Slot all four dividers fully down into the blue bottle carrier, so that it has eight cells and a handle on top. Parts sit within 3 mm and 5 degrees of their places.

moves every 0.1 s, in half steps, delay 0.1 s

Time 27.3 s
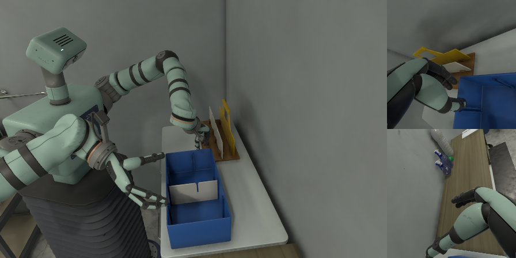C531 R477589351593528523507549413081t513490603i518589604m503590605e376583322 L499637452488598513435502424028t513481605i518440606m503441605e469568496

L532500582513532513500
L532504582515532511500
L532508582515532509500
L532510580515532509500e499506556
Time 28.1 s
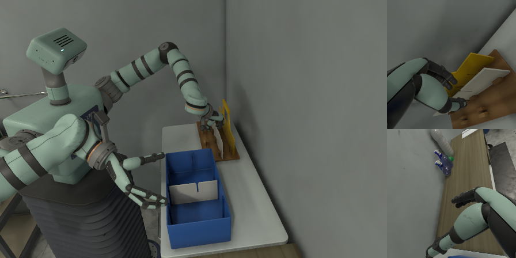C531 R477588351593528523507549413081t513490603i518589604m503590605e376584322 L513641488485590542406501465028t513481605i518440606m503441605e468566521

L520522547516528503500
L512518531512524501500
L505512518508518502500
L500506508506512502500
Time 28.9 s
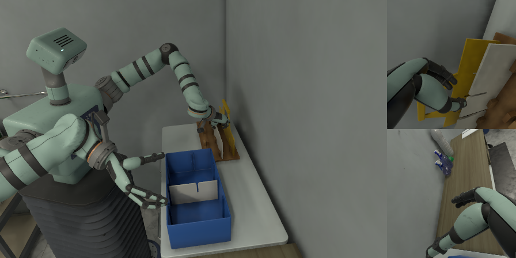C531 R477588351593528523507549413081t513490603i518589604m503590605e376584322 L519647499494582557400500491028t513481605i518440606m503441605e468568527

hold
hold
L498496498
hold
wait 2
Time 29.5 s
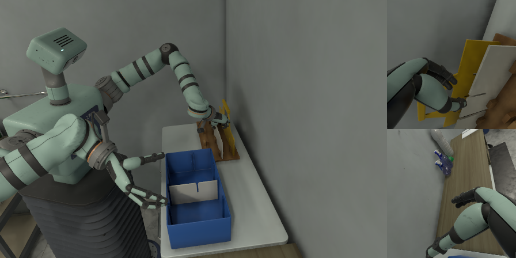C531 R477588351593528523507549413081t513490603i518589604m503590605e376584322 L519647499494582557400500491028t513481605i518440606m503441605e468568527

L496526502t500492500i500506500m500505500
L496554502500500498500
L498554502i500507500m500505500
L498538502t500494500i500507500m500505500
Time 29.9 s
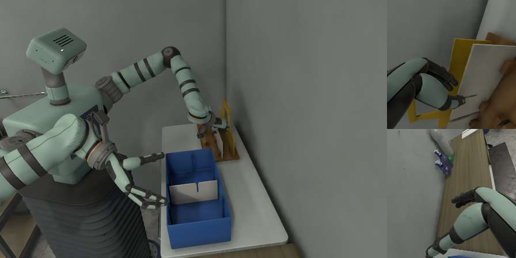C531 R477588351593528523507549413081t513490603i518589604m503590605e376584322 L519655499495582557400500490018t513475605i518445606m503445605e470572525

L496518502t500495500i500507500m500505500
Lt500495500i500507500m500505500
Lt500494500i500507500m500506500
Lt500494500i500507500m500506500
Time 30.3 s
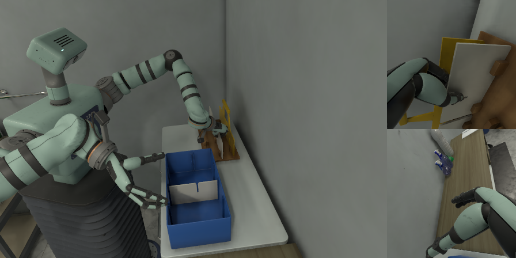C531 R477588351593528523507549413081t513490603i518589604m503590605e376584322 L519659499495582557400501491006t513470605i518452606m503450605e471575524

Lt500494500m500506500
Lt500497499m500502500
Lt501490497i500506498m500501499
Lt501484494i499509497m501502498
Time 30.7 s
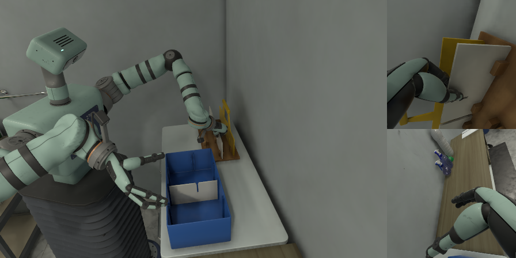C531 R477589351593528523507549413081t513490603i518589604m503590605e376584322 L519658499495582557400501491001t513469606i518456606m503455606e471575524

L498488502t502481492i499511495m501504497
L498474502
L498462502i499512495
L498458502t501484493
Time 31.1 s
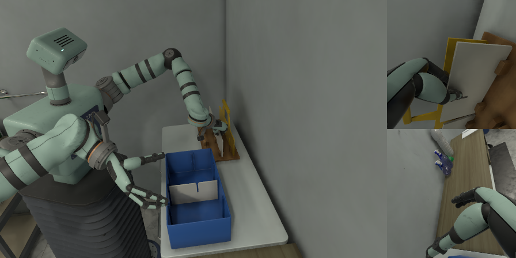C531 R477589351593528523507549413081t513490603i518589604m503590605e376584322 L519655499495582557400501491000t513466605i519455606m504454605e471573525

L498470500
hold
hold
hold
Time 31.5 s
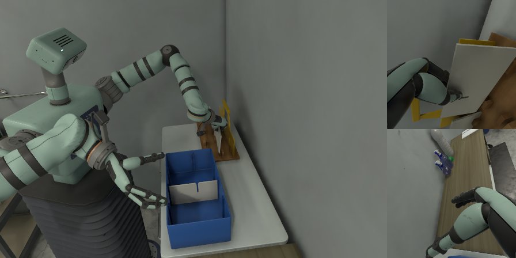C531 R477588351593528523507549413081t513490603i518589604m503590605e376584322 L519651499495582557400501491000t513467605i520457606m504454605e469570526

hold
L496470500502510500500t503483494
L492442498502520498500
L485430489502528498500e474466533
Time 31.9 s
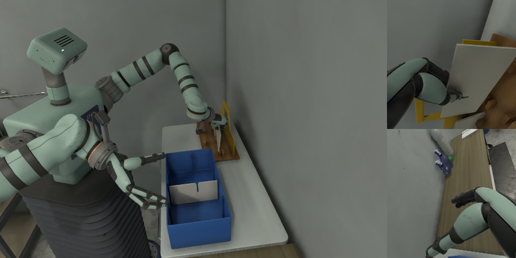C531 R477589351593528523507549413081t513490603i518589604m503590605e376584322 L519647499498582558400501496000t513467605i520457606m504454605e468568527

L479426477502532498500
L472432461502534496500
L465442448502536496500
L461450434502536498500
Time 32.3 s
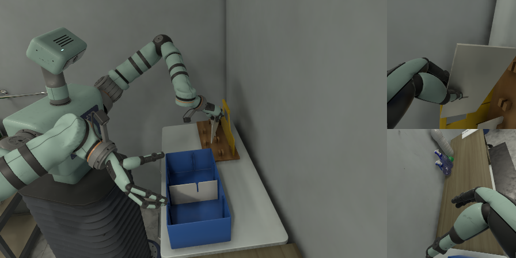C531 R477588351593528523507549413081t513490603i518589604m503590605e376584322 L514632492515581557402504521000t513467605i520457606m504454605e462560533

L458454422502536498500
L457462414500536498500
L459468410500534496500
L461474406500532496500
